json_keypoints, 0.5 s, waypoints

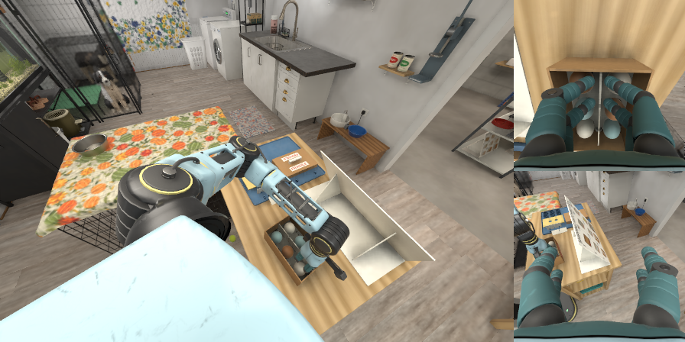R 477 -287 391, 47 74 -49, 84 -54 -2, 112, tips 19 -66 131, 19 66 131, -19 66 131, -19 -66 131. L 335 74 76, 0 1 -100, -100 7 0, 12, tips 19 14 131, 19 -14 131, -19 -14 132, -19 14 131. Base. Head 52 49. Camera 102 60 706, 41 52 -75, 78 -62 0
{"right": {"points": [420.5, -375.5, 450.0, 421.5, -251.4, 392.3, 531.9, -323.2, 390.1], "thumb": [18.6, -65.9, 131.2], "index": [18.6, 65.7, 131.2], "middle": [-18.6, 65.7, 131.2], "ring": [-18.6, -65.7, 131.2]}, "left": {"points": [334.5, 73.3, 196.5, 319.1, 75.6, 76.4, 351.1, 73.4, 76.6], "thumb": [18.5, 14.1, 131.3], "index": [18.6, -14.1, 130.8], "middle": [-18.6, -13.7, 131.5], "ring": [-18.6, 14.1, 131.0]}, "base": [0.0, 0.0, 0.000], "head": [0.899, 0.852]}

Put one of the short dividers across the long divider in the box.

{"right": {"points": [420.3, -374.8, 450.4, 421.3, -250.8, 392.5, 531.7, -322.5, 390.4]}, "left": {"points": [383.4, 213.0, 236.8, 369.9, 206.0, 116.6, 397.8, 222.6, 116.9], "thumb": [18.5, 14.3, 130.4], "index": [18.6, -14.1, 130.7], "middle": [-18.6, -13.5, 131.5], "ring": [-18.6, 13.5, 130.9]}}
